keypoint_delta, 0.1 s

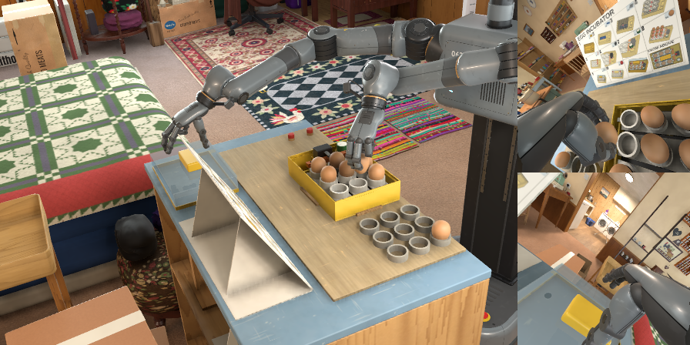R -285 802 1527, -16 98 -7, -90 -18 -39, 96, tips 17 -13 122, 29 106 123, 6 107 125, -13 40 67. L 197 774 1325, 2 100 1, 48 -2 88, 36, tips 17 -19 123, 26 -71 124, 6 -73 125, -13 -42 57. Base. Camera 1704, -4 51 86, 100 9 0

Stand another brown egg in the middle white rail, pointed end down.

R500500500t500500500i500500500m500500500r500500500 L494531511492499487507499513t500491499i500503500m500506498r500501500 B500500500
